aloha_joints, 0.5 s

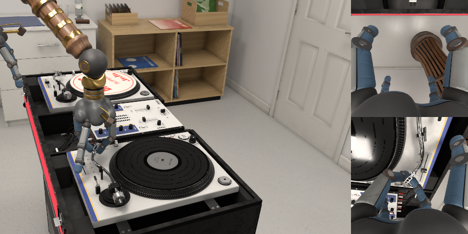R joints -24 104 126 123 97 52 -16, 498 -424 30, -1 0 -100, -15 99 0, 8, tips 0 -14 179, 127 0 172, 0 14 179, -129 0 171. L joints 92 -66 -106 121 -76 -115 64, 496 -45 197, 0 0 -100, 0 -100 0, 195, tips 0 110 179, 110 0 179, 0 -110 179, -110 0 179. Torso joints 469. Camera -405 -970 690, 85 27 -46, 34 -94 8
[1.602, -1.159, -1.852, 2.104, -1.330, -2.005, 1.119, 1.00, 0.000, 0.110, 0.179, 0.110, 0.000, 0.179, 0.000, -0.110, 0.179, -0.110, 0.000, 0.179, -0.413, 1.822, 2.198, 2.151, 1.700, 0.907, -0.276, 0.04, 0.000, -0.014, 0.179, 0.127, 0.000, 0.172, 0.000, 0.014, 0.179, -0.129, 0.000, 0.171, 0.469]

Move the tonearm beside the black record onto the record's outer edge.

[1.602, -1.159, -1.852, 2.102, -1.330, -2.005, 1.120, 1.00, 0.000, 0.110, 0.179, 0.110, 0.000, 0.179, 0.000, -0.110, 0.179, -0.110, 0.000, 0.179, -0.373, 1.831, 2.166, 2.089, 1.625, 0.924, -0.066, 0.00, 0.000, -0.007, 0.175, 0.116, 0.000, 0.177, 0.000, 0.002, 0.172, -0.122, 0.000, 0.175, 0.469]
